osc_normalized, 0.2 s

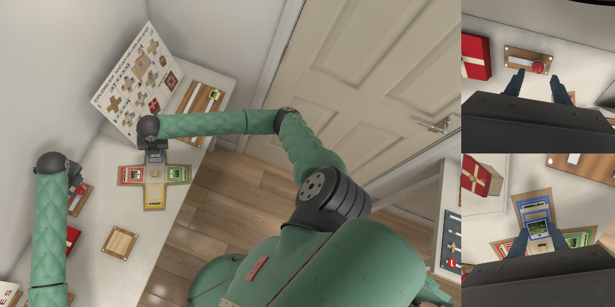R 651 -311 852, 0 0 -100, -82 -57 0, 43. L 807 -39 889, 0 0 -100, 14 -99 0, 52. Base. Camera 270 60 2076, 9 -39 -92, -87 -48 12

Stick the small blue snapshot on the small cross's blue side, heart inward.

[0.003, 0.023, -0.051, -0.005, -0.008, -0.043, 0.27, 0.000, -0.003, 0.000, 0.000, 0.000, 0.000, 0.06, 0.000, 0.000, 0.000]
